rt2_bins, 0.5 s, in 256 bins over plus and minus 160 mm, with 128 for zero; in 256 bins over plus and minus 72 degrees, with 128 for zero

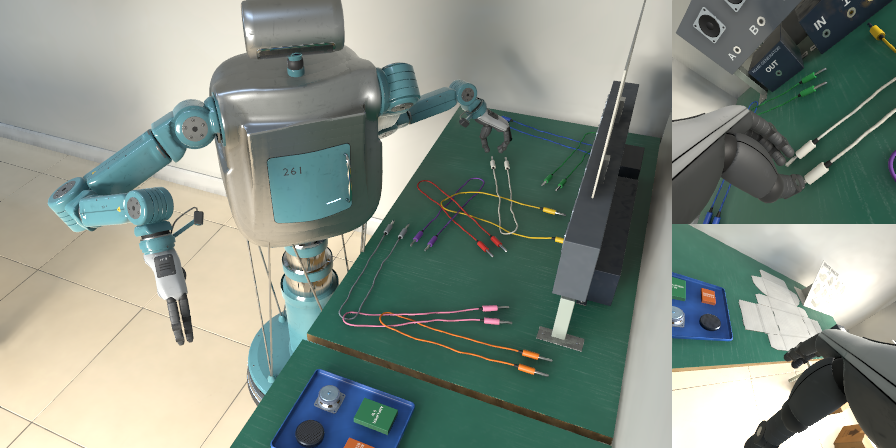R 439 -342 235, 0 0 -100, 100 0 0, 96, tips 15 -12 123, 21 106 124, 4 106 125. L -139 651 63, -4 6 -100, -35 -94 -4, 24, tips 15 -27 124, 21 -67 125, 4 -66 125. Base. Camera 1348 -268 1114, -76 20 -62, 29 96 -4

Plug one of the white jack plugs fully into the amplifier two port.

0 128 128 128 128 128 128 0 128 128 128 128 128 128 128 128 128 133 127 112 128 128 126 190 128 128 128 128 128 128 128 128 128 128 128 128
